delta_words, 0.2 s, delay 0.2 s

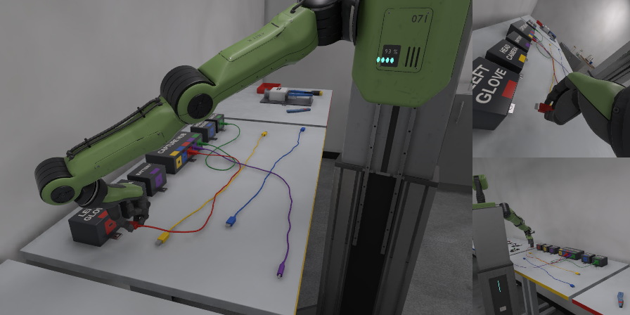R -241 451 634, 17 98 11, 57 -19 80, 9, tips 14 34 124, 24 58 126, 5 58 125, -10 43 56. Base. Camera 517, 0 41 91, 100 1 0

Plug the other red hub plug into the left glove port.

R left 24 down 21 away 20 tipaway 2 ccw 2 tipleft 9 close 9t503522492i497489496m500492496r500499500 B500500500
